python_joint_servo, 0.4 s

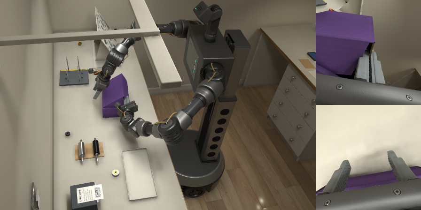R joints 100 -9 -121 57 -58 2 -19, 702 3 96, 44 0 -90, 1 -100 0, 70. L joints 76 46 -112 96 14 41 -83, 518 101 127, -3 -100 -7, -88 -1 47, 2. Torso joints 704. Base. Camera 611 1418 1341, -15 -71 -69, -99 14 7
right.servo_j([1.753, -0.164, -2.115, 0.999, -1.009, 0.028, -0.332])
right.gripper.move(0.070)
left.servo_j([1.326, 0.800, -1.955, 1.667, 0.245, 0.715, -1.443])
left.gripper.move(0.002)
torso.move(0.704)
base.move(0.000, 0.000, 0.000)

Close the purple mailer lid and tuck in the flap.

right.servo_j([1.722, -0.166, -2.125, 0.994, -0.991, 0.005, -0.331])
left.servo_j([1.328, 0.800, -1.956, 1.665, 0.244, 0.718, -1.446])
left.gripper.move(0.000)
